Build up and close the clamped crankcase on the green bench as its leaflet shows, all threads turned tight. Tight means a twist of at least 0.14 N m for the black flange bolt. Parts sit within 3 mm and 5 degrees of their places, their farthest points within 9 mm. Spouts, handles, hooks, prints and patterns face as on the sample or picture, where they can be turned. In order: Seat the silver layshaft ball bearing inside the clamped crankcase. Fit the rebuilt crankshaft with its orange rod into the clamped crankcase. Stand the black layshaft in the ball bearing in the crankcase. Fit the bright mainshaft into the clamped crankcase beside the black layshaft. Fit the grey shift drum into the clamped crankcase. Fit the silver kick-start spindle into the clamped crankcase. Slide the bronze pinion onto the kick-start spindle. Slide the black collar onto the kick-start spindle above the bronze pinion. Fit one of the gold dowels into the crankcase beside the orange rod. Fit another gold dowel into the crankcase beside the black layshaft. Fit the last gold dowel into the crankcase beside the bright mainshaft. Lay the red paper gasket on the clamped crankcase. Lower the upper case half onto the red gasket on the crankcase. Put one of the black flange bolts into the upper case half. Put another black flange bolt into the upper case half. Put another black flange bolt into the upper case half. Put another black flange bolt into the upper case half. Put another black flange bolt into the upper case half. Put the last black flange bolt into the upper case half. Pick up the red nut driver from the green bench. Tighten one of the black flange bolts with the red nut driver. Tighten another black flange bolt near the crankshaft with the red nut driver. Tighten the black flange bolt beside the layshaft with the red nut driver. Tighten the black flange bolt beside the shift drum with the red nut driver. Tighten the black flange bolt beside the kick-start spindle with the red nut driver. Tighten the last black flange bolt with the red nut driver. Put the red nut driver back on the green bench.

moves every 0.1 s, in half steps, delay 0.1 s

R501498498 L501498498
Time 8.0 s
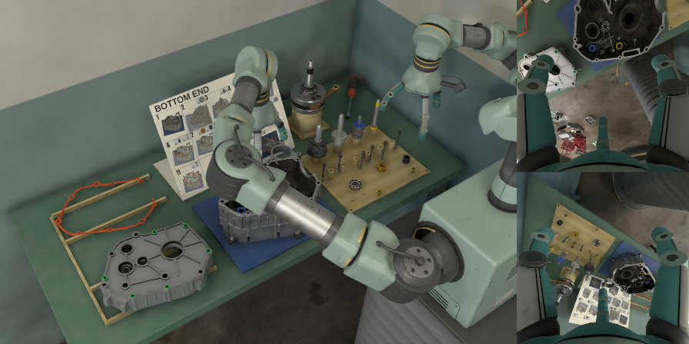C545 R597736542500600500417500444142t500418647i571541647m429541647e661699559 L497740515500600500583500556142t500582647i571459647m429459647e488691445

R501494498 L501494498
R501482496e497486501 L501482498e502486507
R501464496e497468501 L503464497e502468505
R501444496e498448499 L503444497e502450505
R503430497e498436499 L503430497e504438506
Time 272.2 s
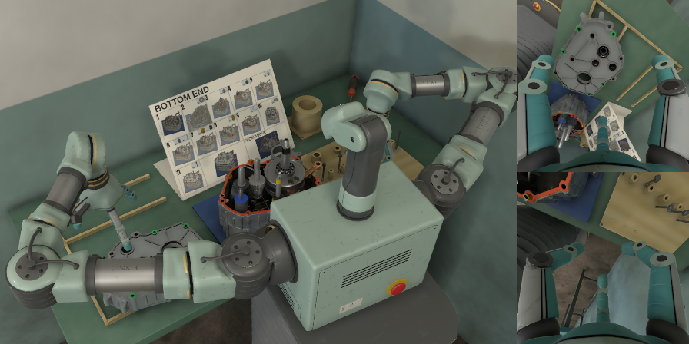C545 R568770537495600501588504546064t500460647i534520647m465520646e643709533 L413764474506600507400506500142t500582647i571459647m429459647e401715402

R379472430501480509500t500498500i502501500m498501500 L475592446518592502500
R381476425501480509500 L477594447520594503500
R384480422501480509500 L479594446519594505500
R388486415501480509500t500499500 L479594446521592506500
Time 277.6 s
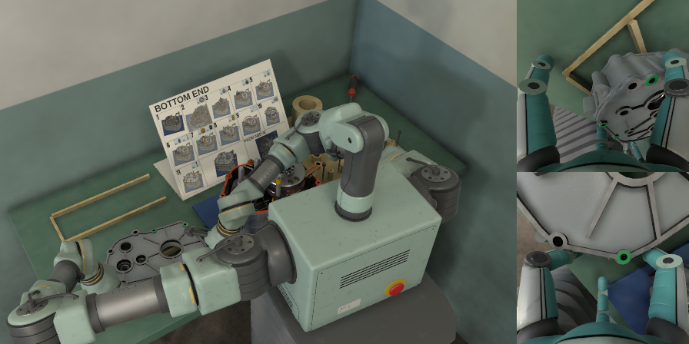C545 R469816484473596499549514586073t500462645i537531646m460524646e535739530 L409815457515597521454489588142t500592642i571459647m432457647e406725383

Rt500479502i507487501 Lt500479508m496506499
Rt500477501 L534494506t500478508m495507499
R481488495t500476501i505489501 L534488506t500476509
R481478495t500476501i506488500 L532478505t500475509m495508500
R481460495t500475501i506488500 L532460505t500474509m495509500
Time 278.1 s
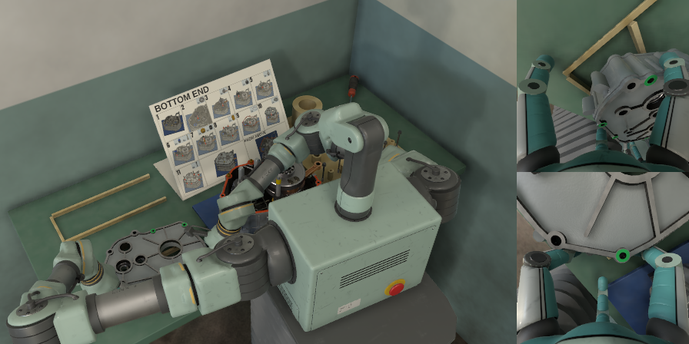C545 R470816484474596500550514586074t500459646i538528647m460524646e535739530 L408815457515597521454488588142t500590643i571459647m431456646e406725382

R481442495t500474500i507488500 L530446505t500474509
R481436495i509488499 L530444505t500473508m496511501
R479440494t500475498i510488498 L531452503t500474508m497513502
R479454494i511489499 L531468503t500474507m499515503
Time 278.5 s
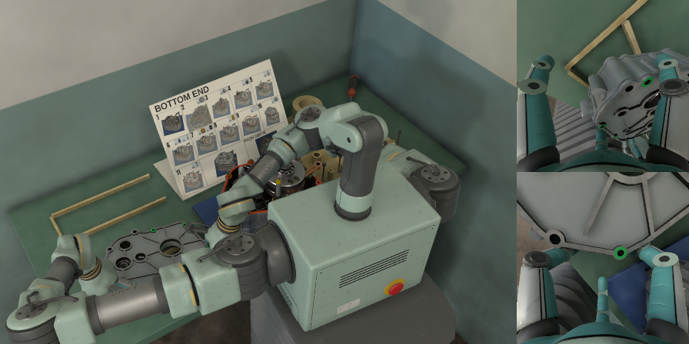C545 R470812484475597500549513586074t500455647i537524647m460524646e535736531 L408809457515597520455488588142t500585646i571459647m427453644e407724380

Ri512491499 L530480505504518501500m500516503
Ri513492499 Lt500475506m501518504
Rt500476497i514493499 Lt500475506m502519504
Ri515494499 Lm503520505
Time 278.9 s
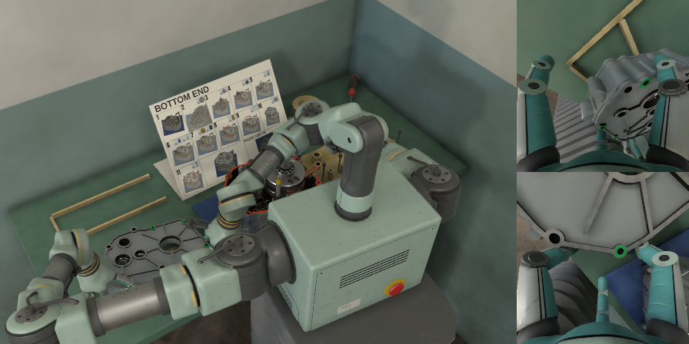C545 R471808484476597500550512586074t500453647i536520646m460524646e535733531 L408806457515597520455489589142t500583647i571459647m425453644e407724379

Ri516495499 L532492505t500475506m504522505
Rt500477498 Lm505523505
Ri517496499 Lm506524505
Ri518497499 Lm506525506
Lt500474506m507526506
Ri519498499 Lm508527506
R475482493 Lm509528506
R475480493i520499499 Lt500473506m510529506
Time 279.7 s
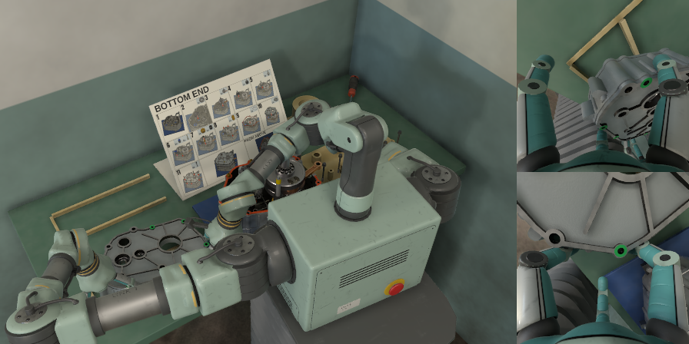C545 R471808484475597500550513586075t500454646i538521647m460524646e535733531 L408806457516597520455489589142t500584646i571459647m425454644e407724379

R477474494 L533486508m510530506
R479462494502500507500t500477499i520500499 L535476509t500472506m511531506
R482442496504500506500i521500498 L537456509508518503500t500471506m512531506
R486422497506498506500 L541436511509518503500m512532506
R490396498509498505500i521500498 L545412512514518503500m513532506
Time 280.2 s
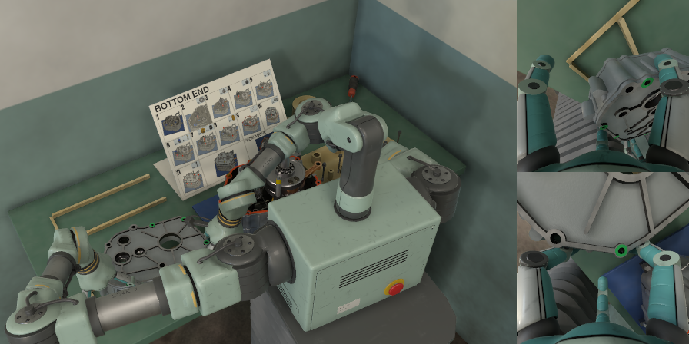C545 R471806485475597501550512586075t500454646i539522647m460524646e535731531 L409804457516597520455489589142t500584645i571459647m425455644e407723379

R496376501509498505500 L550394514514518503500t500470507m514533506
R504362506509500503500i520500498 L556382520514518503500t500469507
R512358513509502505500 L564378528514520503500t500468507m516533506
R524358522509504505500 L573380539514520503500m516534506
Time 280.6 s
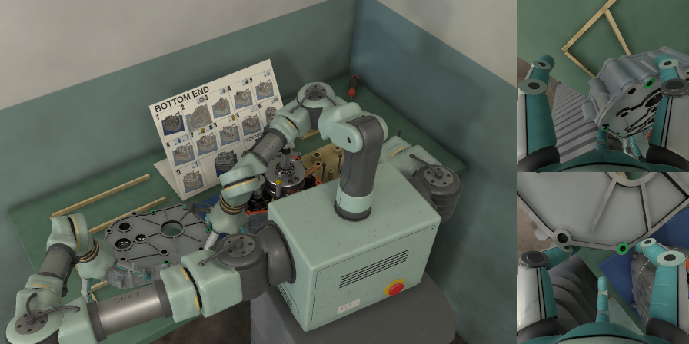C545 R474789486476597506550507586080t500455646i545526647m460524646e537714533 L412789459516596525455485588142t500585645i571459647m425456645e409721375

R535366528506504506500i514496498 L582382549511522504500t500467508m517535506
R543374535504506506500i513495499 L590388558509524503500m518535506
R550380539502508507500i513495499 L596394563507524505500t500466508m518536506
R556388544502508507500i513494499 L601400569507524505500t500465508m519536506
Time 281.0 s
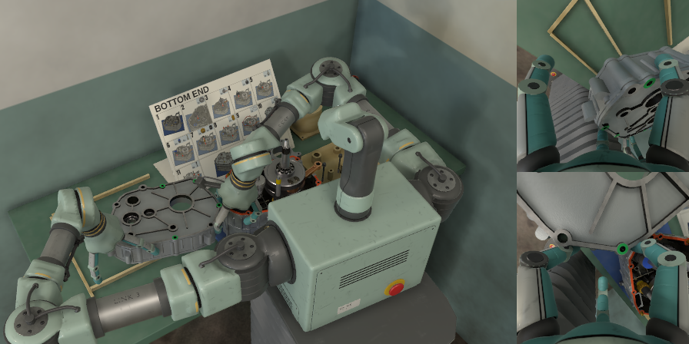C545 R483771491476597510552504585079t500454646i544526646m460524646e546700536 L419772466518594528458482589142t500585645i571459647m426456645e406720381

R559392547502510507500i512494499e589442526 L604404572507526505500t500464508m519537506
R563398550500510506500i512493499 L607408575507526505500t500463508m520537506e474474618
R566404552500510506500i511493499 L611414576506526506500m520538506e478468630
R571412556500510506500i511492500 L615420576506526506500m520539506e485460635
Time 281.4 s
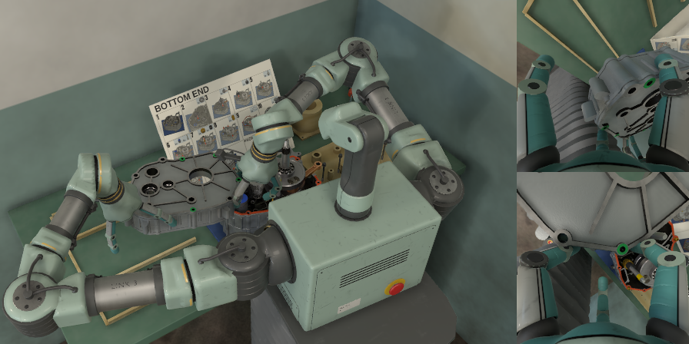C545 R495757499477597512556503583079t500454646i543526646m460524646e562692541 L431758478520594528462481591142t500585645i571459647m426456645e402717397

R574418559501508509500 L619428575t500462507m521540506
R577426562501508509500i510491500 L623436577506524506500
R581436564i510491499 L628444576m522541505
R584446567499506508500i510490499 L631454578506522506500t500461507
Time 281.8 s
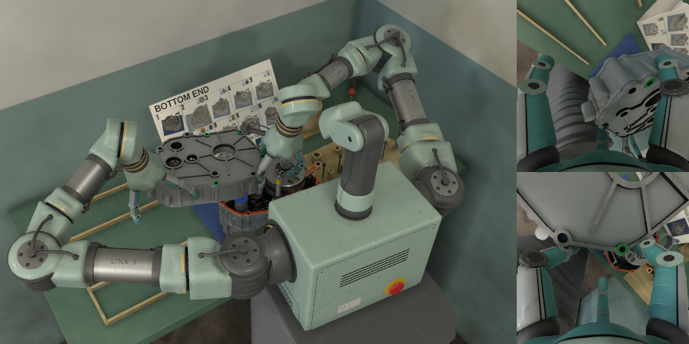C545 R508748508478597513559503581079t500454646i543526647m460524646e577688543 L443749488521594527465482592142t500585645i571459647m427456645e401713412

R588454568500506506500i509490499 L634464576m523542505
R591464571i509489499 L638474576
R593474572 L639484574m523543505
R593484572i509488499 L640492572508518507500m523544505
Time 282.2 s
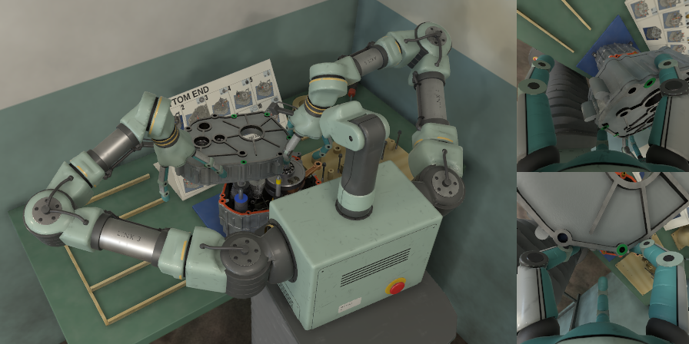C545 R525742518478597513560503580079t500454646i542526647m460524646e599687544 L459744501522594525467483593142t500585645i571459647m427456645e404709434

R590494569 L637502567
R569516555i508487499 L615524552t500460507m524545505
R541538538 L589546537m524546505
R513556522 L559564519
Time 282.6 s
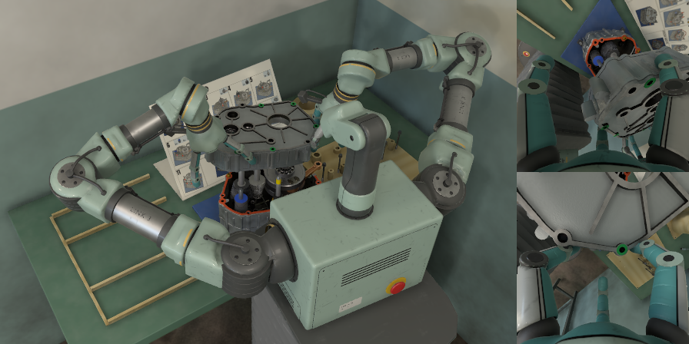C545 R541743529478597512561503579079t500454646i542526647m460524646e622693540 L476745512522594525468483593142t500585645i571459647m427456645e411707453

R492562510502502507500i508486499 L538572505m525547504e516536533
R482562504i507486499 L528572499e508534520
R478558501i507485499 L525568496m525548504
R479546499i507485498 L525554496t500459507
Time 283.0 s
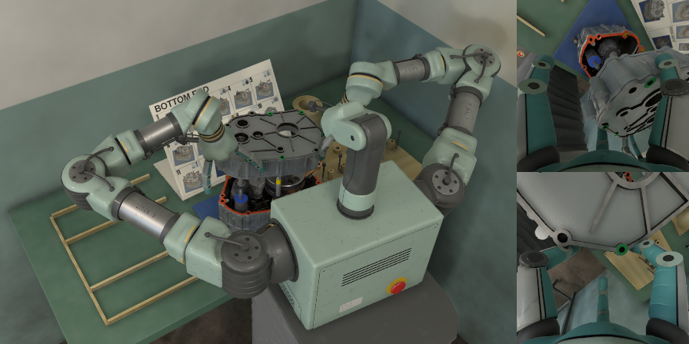C545 R546755532478597513561503579079t500454646i542526647m460524646e627700540 L480756514522594525468483593142t500585645i571459647m428456645e413713458

R479530499i507485498 L525538496m526549504
R479512499t500478499i506485498 L525520496
R478498501i507484498 L525506496m526550503
Lt500458507
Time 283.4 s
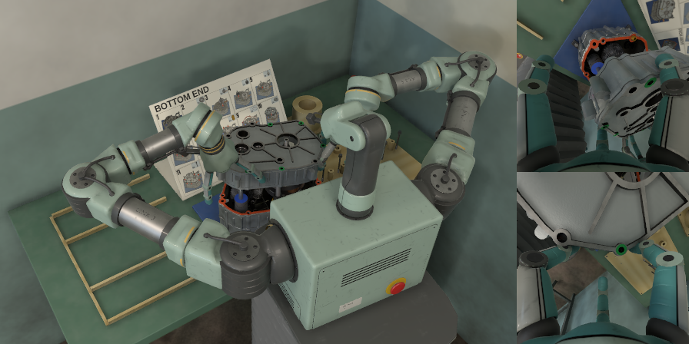C545 R546763532478597513561503579079t500453646i541525646m460524646e627705541 L480764514522594525468483593142t500586645i571459647m428457646e412718457

Rt500479499
Rt500480499i507484499 Lm525551503
hold
Lm525551502
Lt500458507m525552502
Rt500481498i507484498
Rt500481499
Rt500482499i507483498 Lm524553502
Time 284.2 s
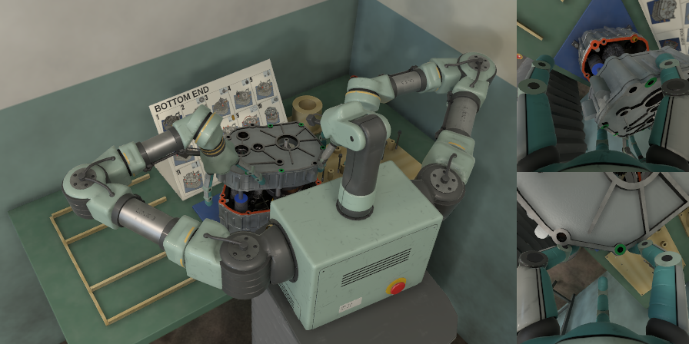C545 R546764532478597512561504579078t500453646i540524647m460524646e627706541 L480765514522594525468483593142t500586645i571459647m429457646e412719457

Ri508483498 Lt500458507
L524494498
R477486500505500504500t500483499 L524502494512514502500t500459507
R474488501508498501500 L524514492515512501500
R475498499508498501500t500483500 L525524490515512499500
R475508499508498501500 L524530492515512501500
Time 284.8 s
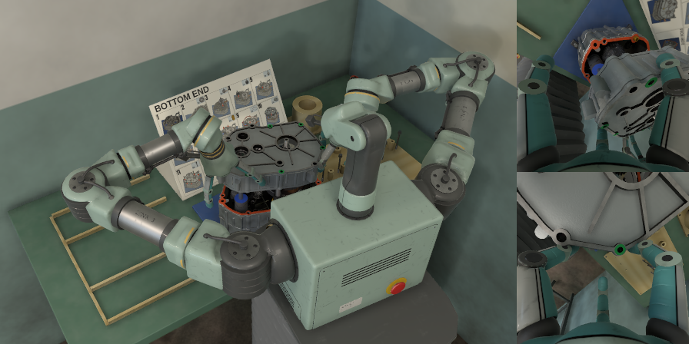C545 R546764532480597514560501580078t500453646i540524647m460524646e625705542 L480768514523593527466481592142t500587644i571459647m429457646e411721455

R477518500 L525532494t500459508
R477522500t500484500 L525534496t500459508
R478526501i508482498 L526534499t500460508m523552501
R477526500 L526532499
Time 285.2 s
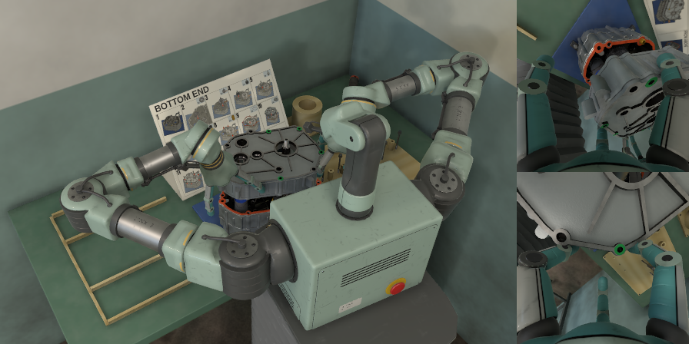C545 R545769532481597516559498580078t500453646i540524647m460524646e624706543 L480773513525593529465480592142t500587644i571459647m430457647e410725454

R477528498 L526532499
R477526498 L524532498t500460508
R477522498t500485500 L524528498t500461508
R477516500 L524520498m522552501
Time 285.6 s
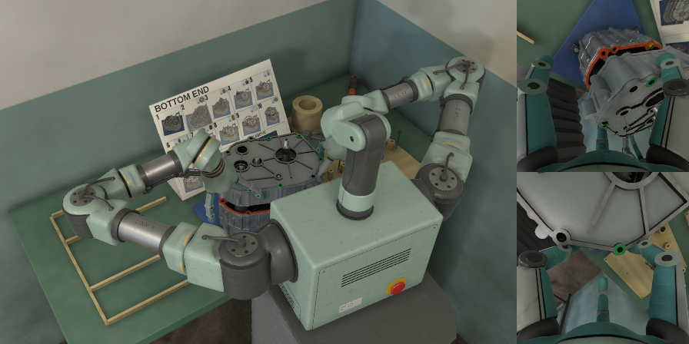C545 R545775532481597516560498580078t500453646i540524647m460524646e623710544 L481780513525593529465481592142t500587644i571459647m430457647e411730453

R477506500i509482497 L526510499
hold
Rt500486500 Lt500462508m522551501
hold
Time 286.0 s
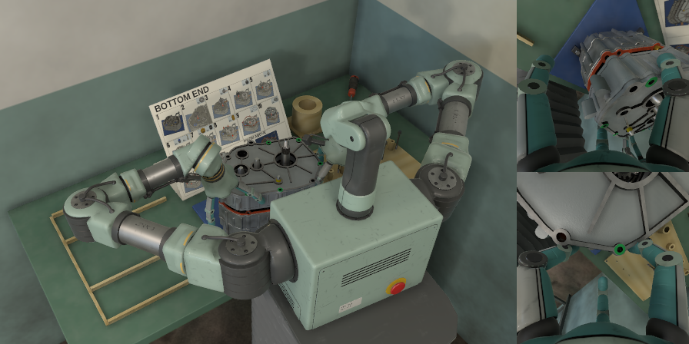C545 R545778532481597516560498580078t500453646i541524646m460524646e623713544 L481783513524593529465481592142t500587644i571459647m430457647e411732453

hold
Rt500486501
Ri509481498 Lt500463509
Lm521551501
Rt500486500
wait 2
Lt500462509
R476486502502498507500t500487499 L525490501m520550501
R478488503500498506500 L525492501507516505500
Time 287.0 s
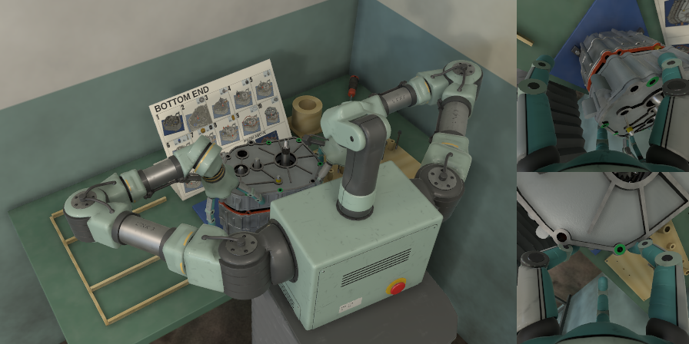C545 R545778532482597516560498580078t500453647i541524647m460524646e623713544 L481783513524593529465480592142t500588644i571459647m430458647e411732453

hold
R478488503i509480497 L525492501504516506500t500461509
R478488503500500506500 L525492501
R476488502
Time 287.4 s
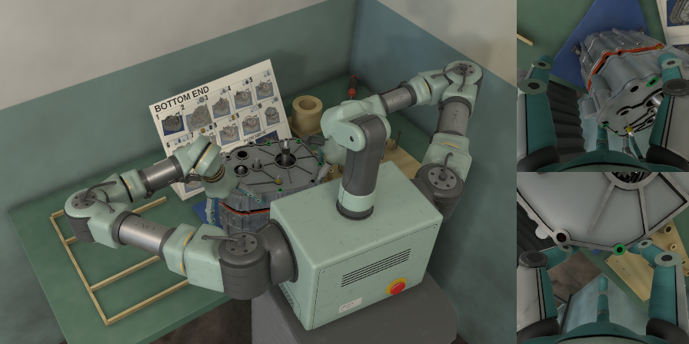C545 R545779532482597514560499580077t500453646i540524647m460524646e623713544 L481784513525593528465482592142t500588644i571459647m430458647e411732454

Ri510481497 L523492500
R475486499 L522490499509516505500m519550501
R473486499t500487500
R475486497 L522490497m519549501
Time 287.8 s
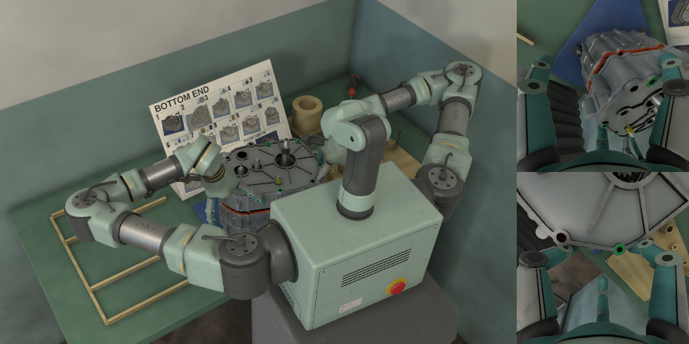C545 R545779532482597514560500580078t500454646i540524647m460524646e623714544 L481784513525593527465482592142t500588644i571459647m430458647e411732453

Ri510480497 L525490496t500460509
R477486498 L527490497
R479486499 L528490499
R478486501 L527490501
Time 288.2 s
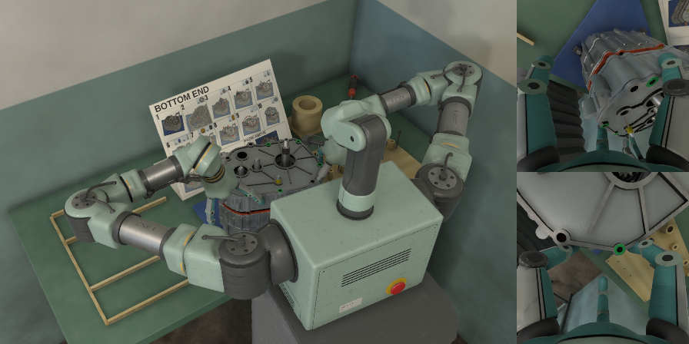C545 R545779532482597514560500580078t500454646i541524647m460524646e623714544 L481784513525593527465482592142t500588644i571459647m430458647e411733453

hold
R476486502 L525490503
R474486501 Lt500459509m518549501
L523490500
R473486499
L524490498
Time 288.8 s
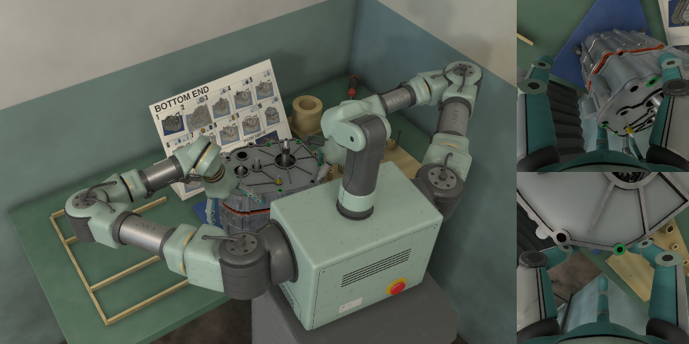C545 R545779532482597514560500580078t500454646i541524646m460524646e623714544 L481784513525593527465482592142t500588644i571459647m430458647e411733453

R475486497 L525490496
R477486498 L527490497
L528490499
R478486501
Rt500487501 L527490501t500458509m517548501
R476486502 L526490503
R474486501 L525490503
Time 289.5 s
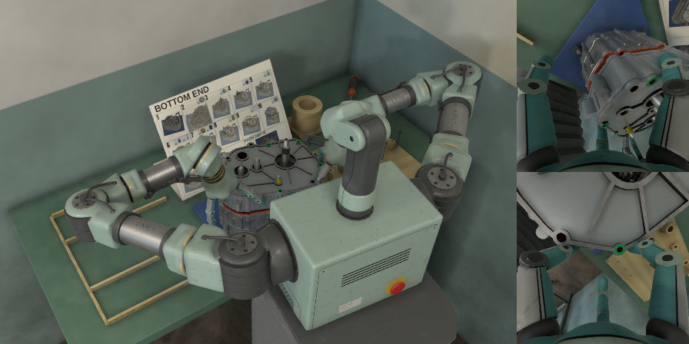C545 R545780532482597514560500580078t500454647i541524647m460524646e623714544 L481784513525593527465482592142t500588644i571459647m430458647e411733454

Ri510479497 L523490500t500458508
R472486501t500487500
R473486499 L524490498t500458508
R475486497 L527490497t500458508
hold
R477486498i510479497 L529490498
R477488500 L530490500t500459508
hold
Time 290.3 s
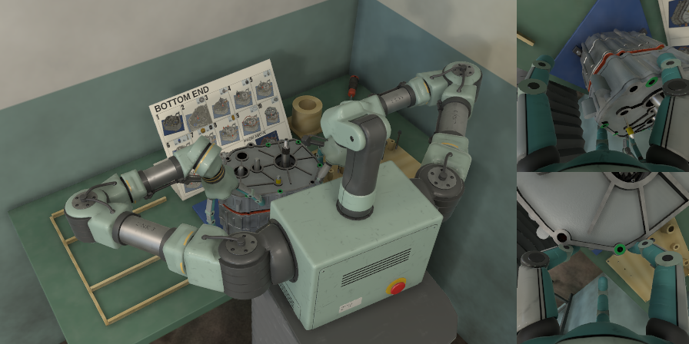C545 R545780532482597513560500580077t500454647i541524647m460524646e623714544 L481785513525593528465482592142t500588644i571459647m430457647e411733453

R476488502t500487499i510478497 L527492501
R474490501 L526494499
R475492499 L526496499
R475494499t500486500 L526498499m517548501
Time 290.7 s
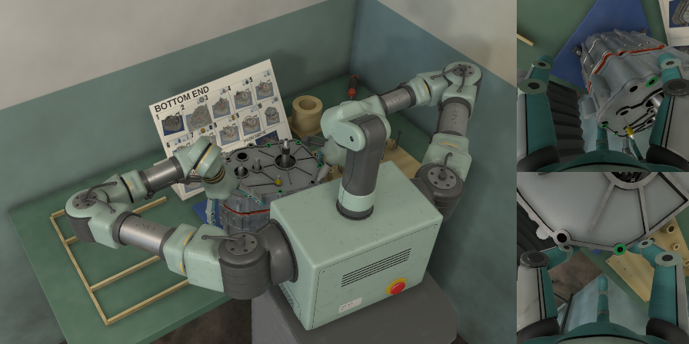C545 R545780532482597514560500580077t500454646i541524647m460524646e623714544 L481785513525593528465482592142t500588644i571459647m430457647e411733453

R475496499 L526500499t500460508
R475496499 L525500501m515545500
Lt500463507m514545500
Ri511479497 Lm513545500
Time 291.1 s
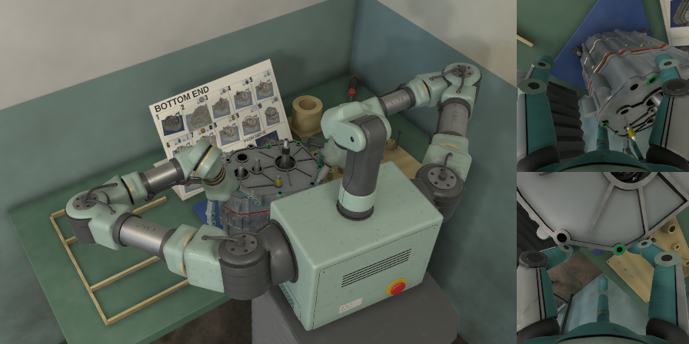C545 R545781532482597514560500580077t500454646i540524647m460524646e622715544 L481786513525593528465482592142t500585645i571459647m432460648e411734453

Lt500464508m513544500
Ri512478497
Rt500489500i509483498 Lt500478506m507532502
Rt500490501i508481499 Lt500483504m504531501
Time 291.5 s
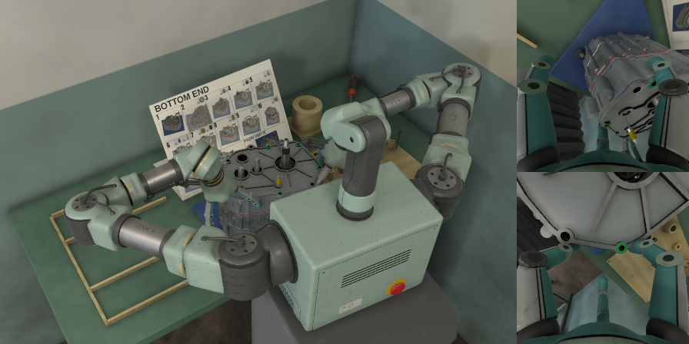C545 R546781531482597514560499580079t500453646i541525646m460524646e623715544 L479787512523594526464484592139t500575648i571459647m435462648e411734453

R472494511t500496500i504486499m502499500 Lt500486504m502529501
Rt500511499i491486499m512493498 Lt500496502m498514501
Rt500524496i478480495m524486494 Lt500497501m497512500
Rt500530493i469474489m531482488 Lt500497501m496512500
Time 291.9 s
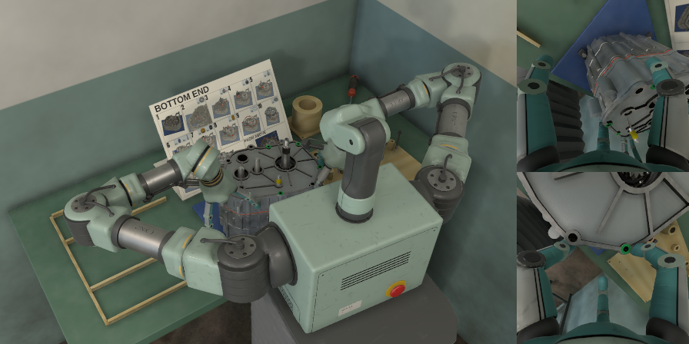C545 R545780530482597514559499581079t500450646i538530645m463522646e622715544 L479787511524594526463484592138t500575649i571459647m435464649e411734453

Rt500517496i481480494m515491495 Lt500497501m496512500
Rt500499501i499487501m496502503 Lt500497502m496513501
Rt500489504i512493504m484509507 Lt500497502m497513501
R492498504t500485504i519497504m483510506 Lt500497502
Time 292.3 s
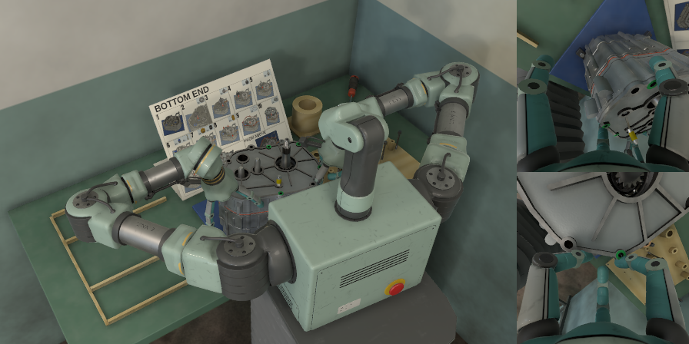C545 R543780532480597515559500581029t500475641i513521641m485509640e622715545 L480787512523594525464484592142t500579647i571459647m429461647e412733455

R498498506t500486503i519497504m487508503 L522490504t500496502
R505496510t500488503i517497504m491505502 L514492503m501511501
R512496513t500490502i513496503m494504501 L504492501
R521496512i507496501m495502500 L496492501
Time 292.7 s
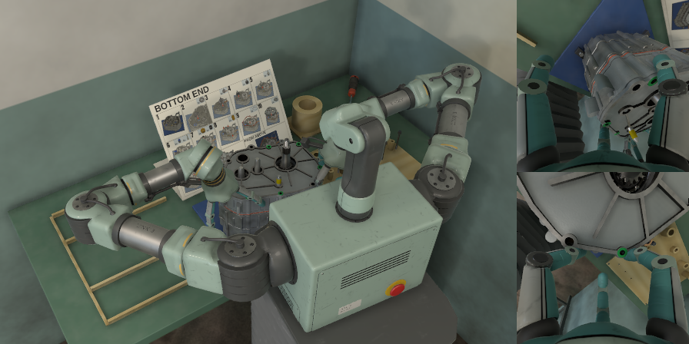C545 R544780532480597514559500581062t500462645i531525645m467519646e624715544 L480786512524593528465482592142t500582647i571459647m426462646e411734453

R528498510t500495501i505497501m496502500 L488492498t500495502m503510502
R533494508499502502500i504498500 L484490496t500500499
R532480505492502505500t500497500i505501500m496502500 L482478498502510505500t500502499
R526464505486504510500t500497500i504502500 L478464501497508508500t500503499m505504503
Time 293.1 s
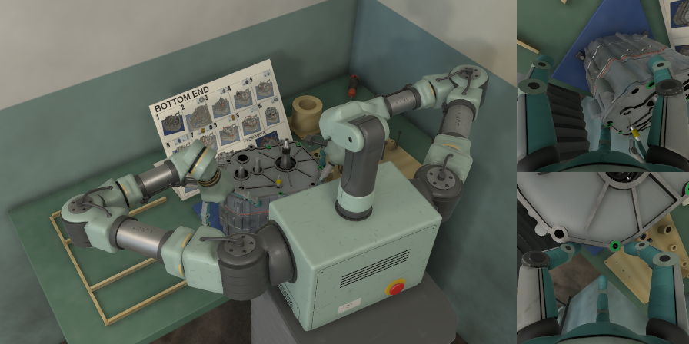C545 R547780533479597515559501580071t500456646i537522646m463521646e628715542 L478786512525593528469481593142t500579648i571459647m426465646e410733451

R515460505484504509500 L480456501495504509500t500502499m505502502
R505470504 L486466503495502507500m504500501
Lm502499500
R498492499497500501500 Lm500496499
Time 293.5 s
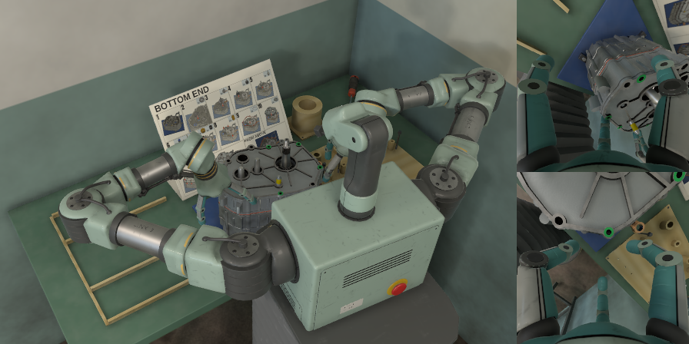C545 R551775534475597508561509579077t500453646i540524646m460523646e634714539 L476781512523594525473481595142t500582647i571459647m430465648e409729451

Lm499496499
hold
L501496498m499498500
R501494498 L501494496500500500500
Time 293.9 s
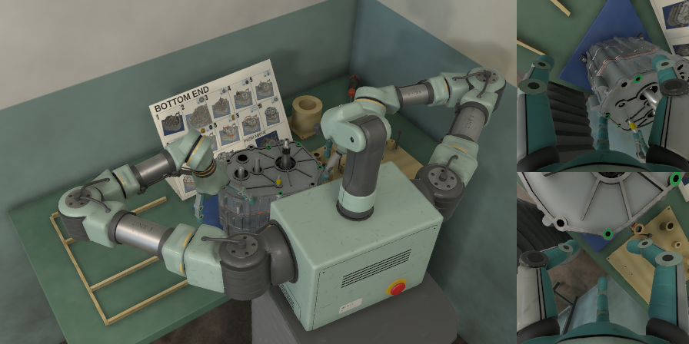C545 R550775534475596507561510579077t500453646i540524646m460523646e635714539 L475780512522594525473481595142t500582646i571459647m429460647e409728451

R501484498 L501484496
R499472502t500501500i499499500m502499500 L496470494
R500464513499504497500t500507499i491495499m509495499 L481448487497500501500
R501466526498506495500t500504500i496498500m504498500 L460432477496500505500
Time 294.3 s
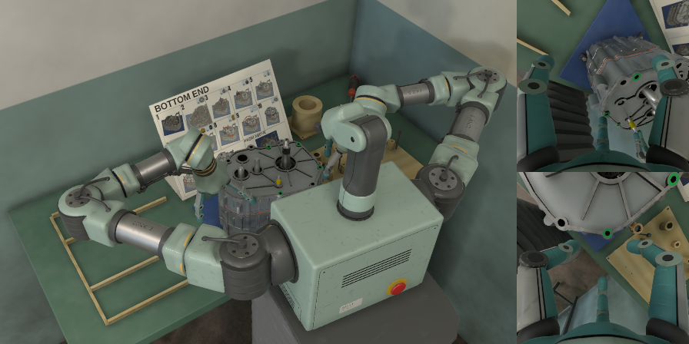C545 R550773535475596507561510579077t500453646i540524646m460523646e635714539 L475779512522594525473482595142t500582646i571459647m429459647e409727451

R500474534496508492500t500507499i491495499m509495499 L437424462491500507500
R500482540496510492500t500500501i500500501m500500501 L416426450490500511500
R500492540495510492500t500504500i496497500m504498500 L403430444487500512500
R499496542496510492500t500511498i487492497m513493497 L397434439485500512500
